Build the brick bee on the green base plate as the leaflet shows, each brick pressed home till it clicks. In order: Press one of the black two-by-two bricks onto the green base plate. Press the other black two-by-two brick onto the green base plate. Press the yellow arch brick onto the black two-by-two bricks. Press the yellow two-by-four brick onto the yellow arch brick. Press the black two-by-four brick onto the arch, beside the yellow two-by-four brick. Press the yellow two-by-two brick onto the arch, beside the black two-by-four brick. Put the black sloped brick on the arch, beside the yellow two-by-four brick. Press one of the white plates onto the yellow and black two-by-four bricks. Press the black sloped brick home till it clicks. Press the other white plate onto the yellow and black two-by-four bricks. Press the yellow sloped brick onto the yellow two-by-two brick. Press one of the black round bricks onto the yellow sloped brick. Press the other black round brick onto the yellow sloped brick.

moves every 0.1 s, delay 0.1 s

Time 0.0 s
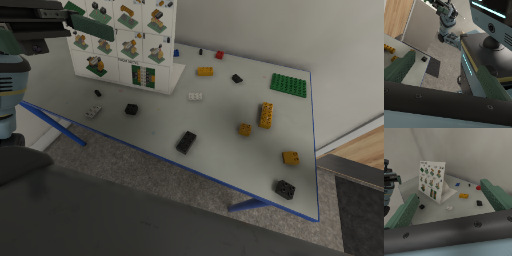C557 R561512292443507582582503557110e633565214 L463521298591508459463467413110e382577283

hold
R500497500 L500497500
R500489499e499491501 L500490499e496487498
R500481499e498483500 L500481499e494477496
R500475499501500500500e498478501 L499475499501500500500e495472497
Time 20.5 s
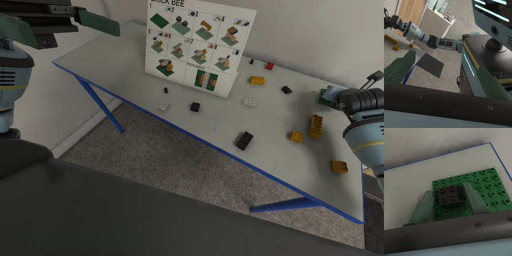C557 R647605361543555572586501449057e612580246 L464522302591508459463467413110e381574285

R500487500
R499475500
R488468499
R475470498500499500500
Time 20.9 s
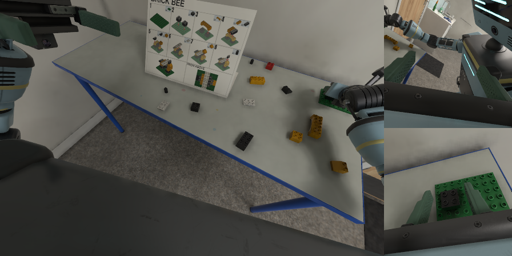C557 R646598361543555572586501449057e613578246 L464522302591508458463467413110e381574285

R461479497e503498497
R452492496500498500500e507493496
R448498496e510487498
R448500495500498500500e510483502
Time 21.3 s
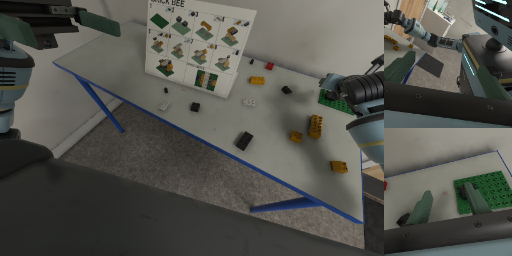C557 R631591360541554573587501450057e615577245 L464522303591508458463467413110e381574285

R447501495e507482506
R448500495500498500500e503481511
R448499495500498500500e500482513
R447499495500498500500e495483517
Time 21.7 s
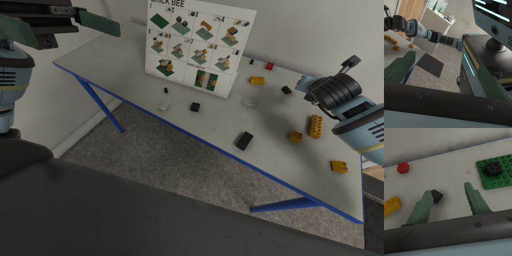C557 R606591357540554574588501453057e618568248 L464522302591508458463467413110e381574285

R447500496499497500500e491486519
R447500496499497500500e488488521
R447500495500497500500e485491521
R446499495500497500500e482492522
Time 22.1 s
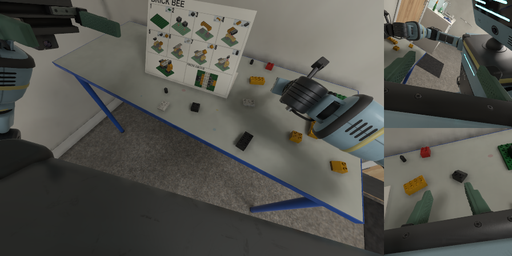C557 R583591355537554575590500456057e613563257 L464522302591508458463467413110e381574285

R447499495500497500500e478493523
R447500495500497500500e476496522
R447499496500497500500e474497521
R446499496500496500500e472492522
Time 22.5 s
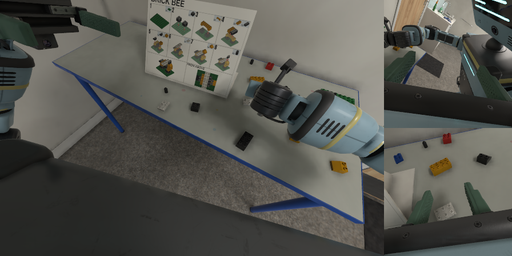C557 R563591353534554577591500459057e606561264 L464522302591508458463467413110e381574285

R446499495500496501500e471482524
R447500495499496501500e469474525
R447499495499496500500e465470524
R447499495500496500500e461469522
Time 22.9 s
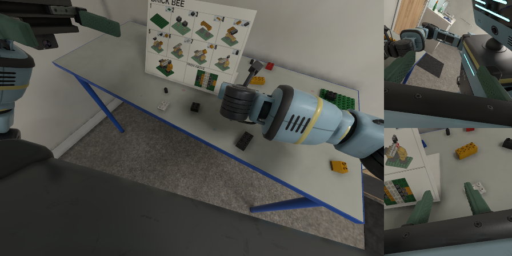C557 R537591351529554579594500465057e589551277 L464522302591508458463467413110e381574285

R446500495500496500500e458475518
R447501495500496500500e458480514
R451503495500496500500e460489510
R457508496500497500500e465501506
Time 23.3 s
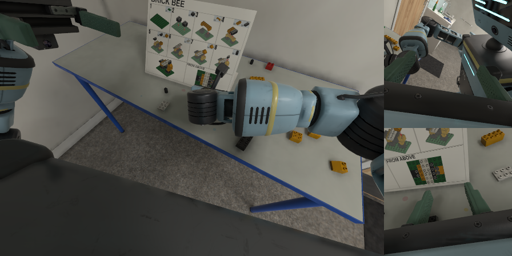C557 R515591348525554581596500471057e571543283 L464522302591508458463467413110e381574285

R471513497500498500500e474506503
R484516498499498500500e485505501
R494510499e494501500
R498504500
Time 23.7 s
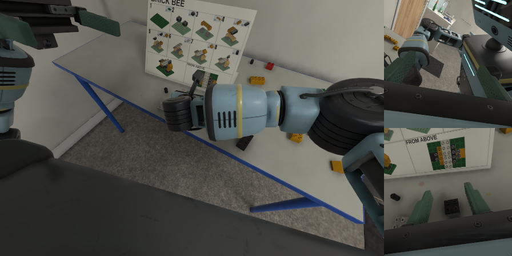C557 R504596347522554581596499474057e563544284 L464522302591508458463467413110e381574285

R500501500
hold
R501502500
R501511499501501501500
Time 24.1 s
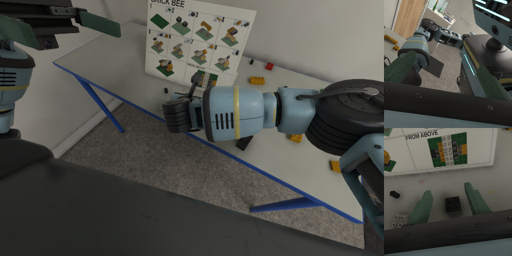C557 R504597347522555581597500474057e563545284 L464522303591508459463467413110e381574285

R501521498501502501500
R500524498e492507500
R500520499e491498501
R500510500e494496501
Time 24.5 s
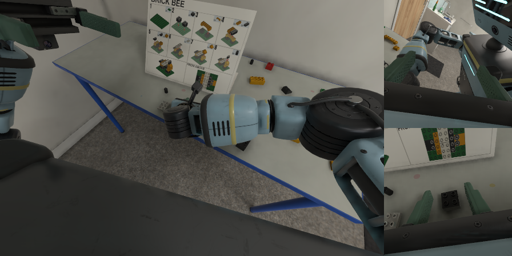C557 R504605347523554581596501472057e560547284 L464522302591508458463467413110e381574285

hold
hold
R500500500500500500460
R500500500500500500460
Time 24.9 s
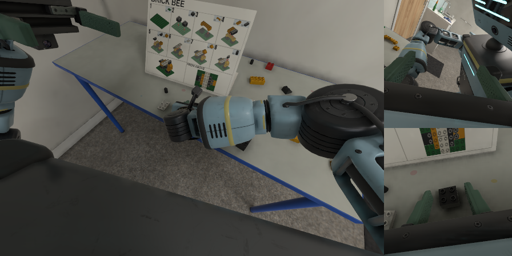C557 R504607347523554581596501472057e560547284 L464522302591508458463467413110e381574285

R500500500500500500460
R500500500500500500460
hold
hold
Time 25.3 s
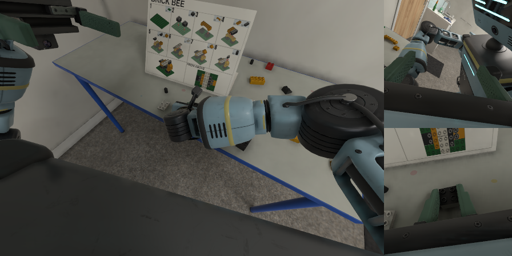C557 R504607347523554581596501472030e560547284 L464522302591508459463467413110e381574285

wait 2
R500487500
R501473501
R508462501499501500500
R519460500
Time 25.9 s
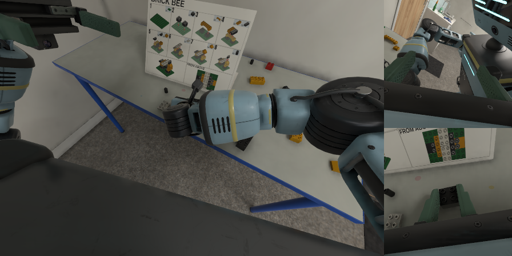C557 R505597347524554581596501472030e563541284 L464522302591508458463467413110e381574285

R535471501500502500500
R548484501500504500500e538485494
R554491502500504500500e540486491
R554492502500504499500
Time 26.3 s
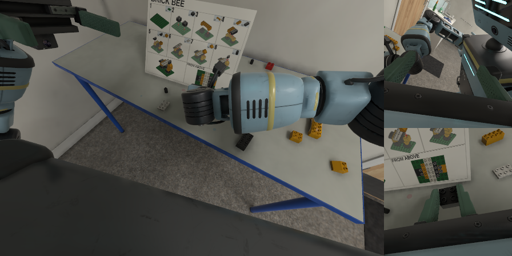C557 R523588347527554580595501468030e578534282 L464522302591508459463467413110e381574285

R556492501500504499500
R555493501500504500500
R555493501500504500500e539492481
R555494501500504499500e537491479
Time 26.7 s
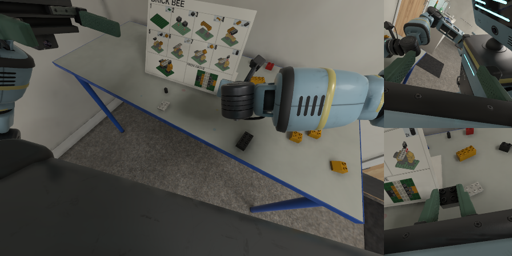C557 R547585348532554578593500462030e596530275 L464522302591508459463467413110e381574285

R555495501500503499500e534492478
R555496501500503500500e535495475
R555497501500503500500e533498474
R555497501500503500500e528497475
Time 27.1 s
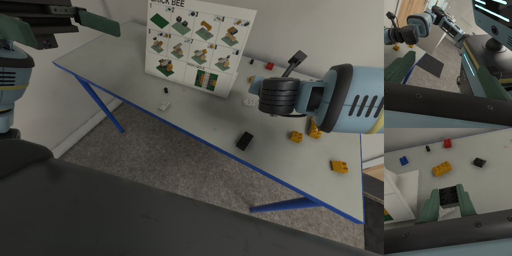C557 R570583348535554576591500458030e611528264 L464522302591508459463467413110e381574285

R556499501500503500500e527499474
R556500501500503500500e525499473
R556502501e522503475
R555500501501502499500e519502476
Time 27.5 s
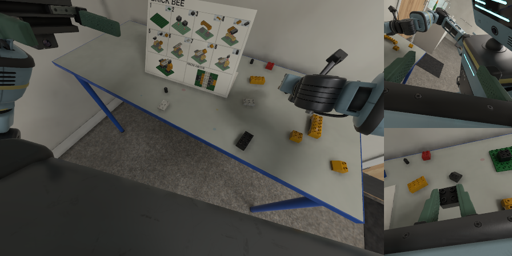C557 R591583349538554575589500455030e619529256 L464522303591508459463467413110e381575285

R554506500500502499500e518504476
R554502502500502500500e514500479
R555506500499502500500e513505480
R555506500500502500500e511505482
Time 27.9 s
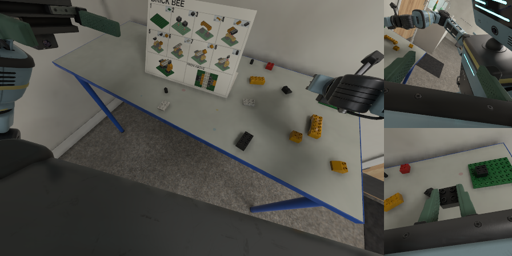C557 R618584349541554574588499452030e628529244 L464522303591508459463467413110e381574285

R554507500500502500500e509504484
R554505501e507503487
R554507501500502500500e505505490
R554507501e503505495
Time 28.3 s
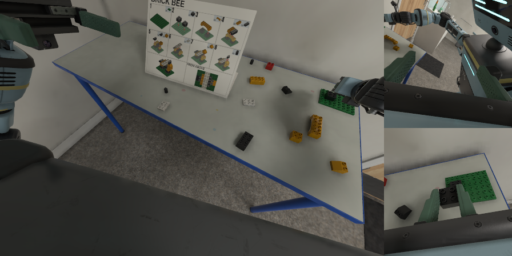C557 R641587350542554573587499450030e631531238 L464522302591508458463467413110e381574285

R548513501e501508499
R539520500500501500500e499511503
R523522500e498512504
R509522500e497510505
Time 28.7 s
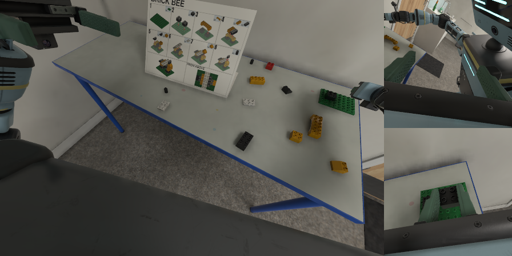C557 R658595350543554572586500449030e631535239 L464522302591508459463467413110e381574285

R501513500e498506504
R500505500e499502501
Re500501501
hold
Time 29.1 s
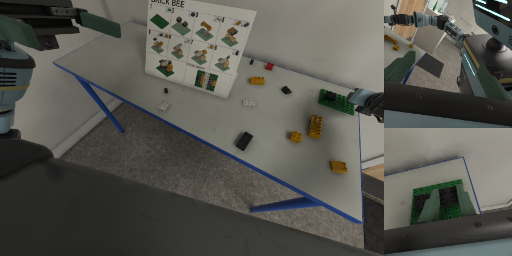C557 R658599350543554572586500449030e631537240 L464522303591508459463467413110e381574285

hold
hold
hold
R502505503
R504510507501501500500
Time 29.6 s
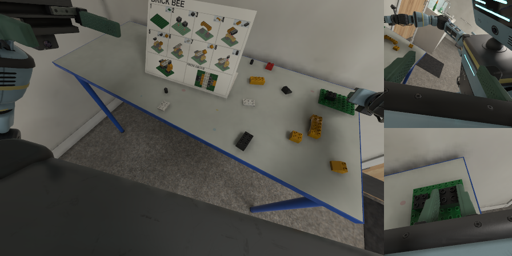C557 R658598350543554572586500449030e630538241 L464522303591508458463467413110e381574285

R504512507
R503510504
R502505502500500501500
hold
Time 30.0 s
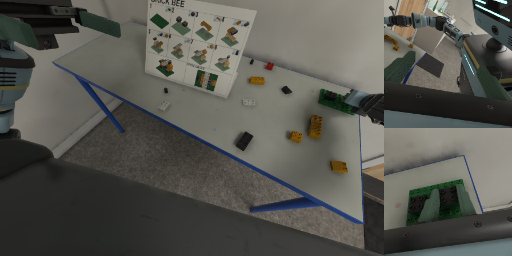C557 R660603352544553572585500448030e628541243 L464522303591508459463467413110e381574285

hold
hold
R500501500
R499502500
R499503500
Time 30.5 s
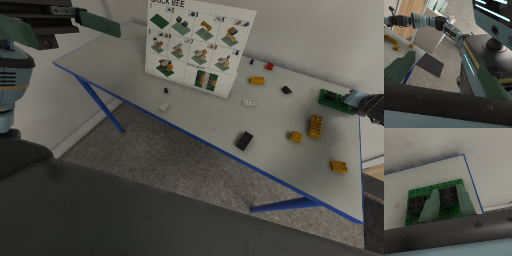C557 R660603353543554572585501448030e628541244 L464522303591508459463467413110e381574285

R499503500
R500502500500499500500
R501501500
R501501499
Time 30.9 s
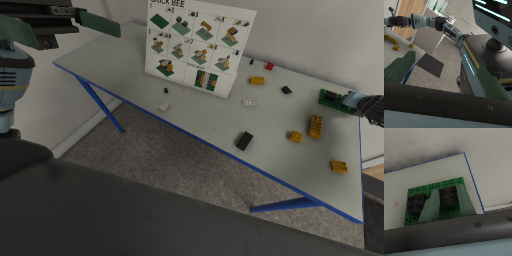C557 R660604353543554573586501449030e628542244 L464522303591508459463467413110e381574285

R500502498
R499506499499500500500
R500511499
R499514499498500501500
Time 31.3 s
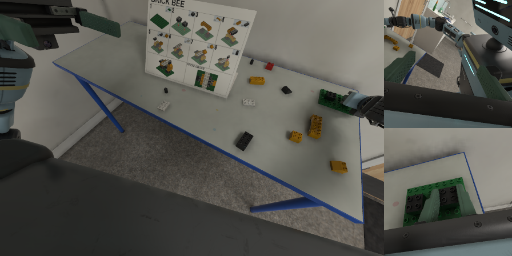C557 R660605353543554573586501449030e628542244 L464522303591508459463467413110e381574285

R499516499497500501500
R499515498
R499514498
R500508499498500501500
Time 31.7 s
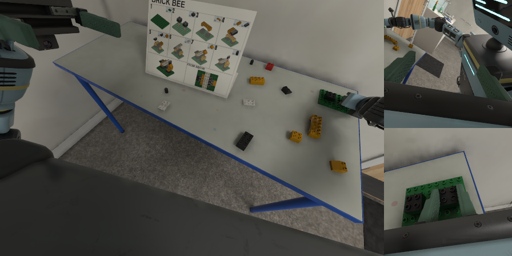C557 R660606353543553573586501448030e629543244 L464522303591508459463467413110e381574286

R500502500499500500500
R500500501
hold
R500500500500500500500
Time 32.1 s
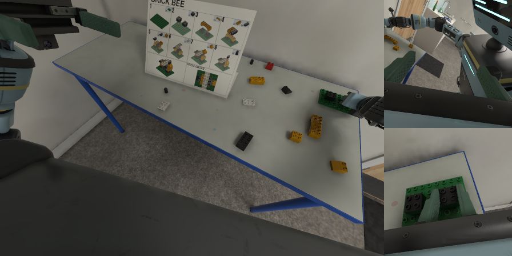C557 R660605353543554572586501449030e628543244 L464522303591508458463467413110e381574285

hold
hold
R500500500500500500513
hold
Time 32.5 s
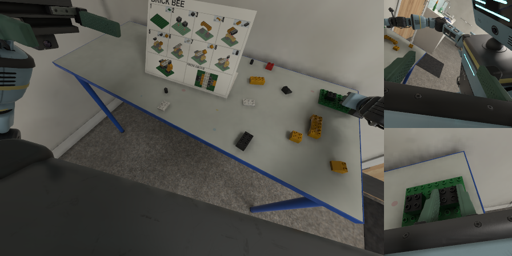C557 R660605352543554573586501449034e628543243 L464522303591508458463467413110e381574285

hold
hold
R500499500
R500491500e501492501
R501483500
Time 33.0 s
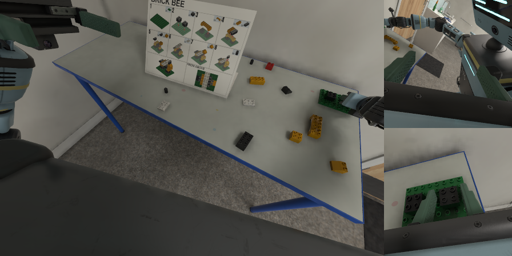C557 R660604352543554573586501449043e629541243 L464522302591508458463467413110e381574285

R500476500
R500476500
R500478500
R500483500
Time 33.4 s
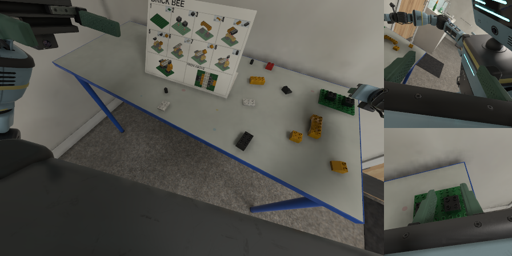C557 R660594352543554573586501449043e630536241 L464522302591508458463467413110e381574285

R500490500
hold
hold
R495497499499496501540e501493499
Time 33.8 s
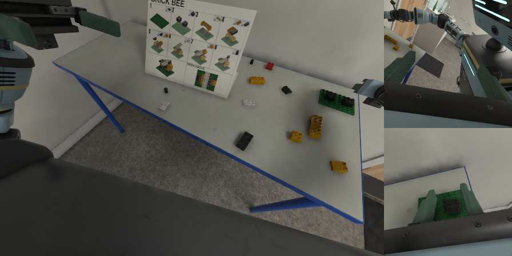C557 R660591352543554573586501449043e630534241 L464522302591508459463467413110e381574285

R488492498498491501540
R482487496497487501540
R479487494497484501540e507490485
R477487493497482501533e508493482
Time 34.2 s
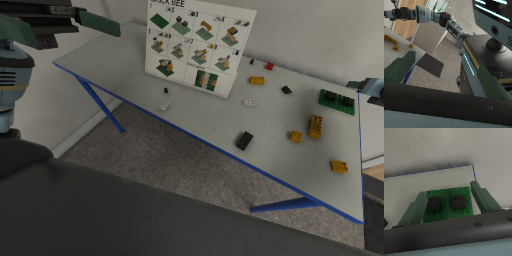C557 R653587351529557577593500464092e632529236 L464522302591508458463467413110e381574285

R476490491497482501500e507493483 Le500500500
R476491489497482501500e506496483
R476495487498482500500e507503481
R475497486499481500500e508506481
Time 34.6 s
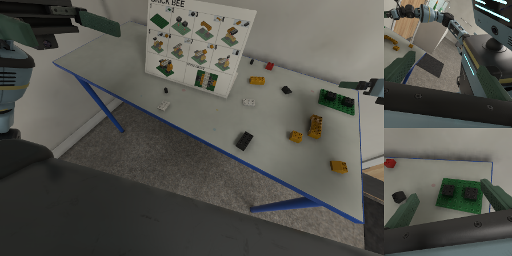C557 R643583346508560580600500490110e635528228 L464522303591508458463467413110e381574285

R476500485499481500500e507506483
R478501486500481500500
R479504486500481500500
R480506487500482500500
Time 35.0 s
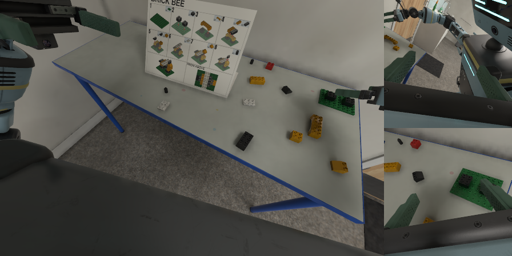C557 R633583340486560579598500517110e637532222 L464522302591508458463467413110e381574285

R481507488501482500500
R482507488501481501500
R484508489501481501500
R485509489501481501500
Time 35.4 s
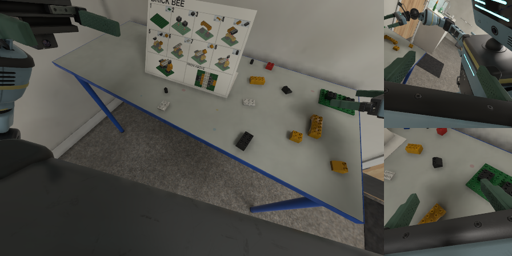C557 R626586335464559573590501543110e638539220 L464522302591508459463467413110e381574285

R484510489501482500500
R484510489502482500500
R485511489502481501500
R486511489501481501500
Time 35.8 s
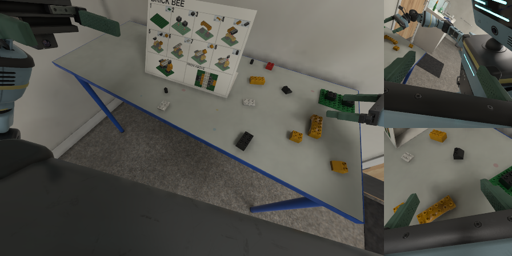C557 R619590330445557562575500566110e637544221 L464522302591508459463467413110e381574285

R486510489501482501500
R486510490501483501500
R488511490501484501500
R491508492500487501500
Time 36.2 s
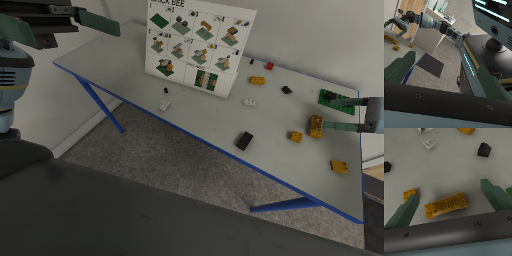C557 R614594326432555548558500581110e636546225 L464522302591508459463467413110e381574285

R494505494500491501500
R496503497
R499502499500499500500
hold
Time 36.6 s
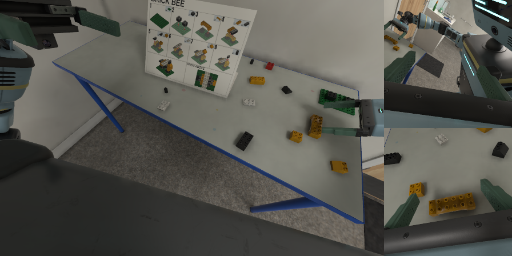C557 R612596324427554541549500587110e635549228 L464522302591508459463467413110e381574285

R500500500
R500501500
R499507499e500498501
R498513498e499501500
R498516498
R500517499500500499500
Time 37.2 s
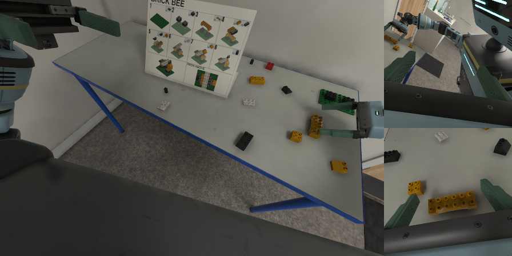C557 R611600323427554541549500587110e634550229 L464522303591508459463467413110e381574285

R500517500
R500515500
R500509500
hold
